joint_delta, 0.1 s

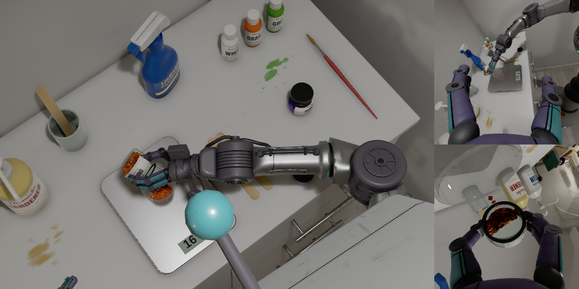R joints 80 34 95 88 -108 -19 -52, 484 -7 128, 60 73 -33, -59 68 44, 42, tips 0 -29 96, 8 23 97, -8 25 97. L joints 149 76 61 107 -23 -62 17, 292 170 318, 23 -89 -39, -90 -4 -43, 83, tips 0 50 96, 8 -49 97, -8 -49 97. Torso joints 304. Camera 99 83 1211, 30 -19 -94, -60 -80 -2

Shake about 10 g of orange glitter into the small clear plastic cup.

R481519509533446504541485t500516498i500489498m500487498
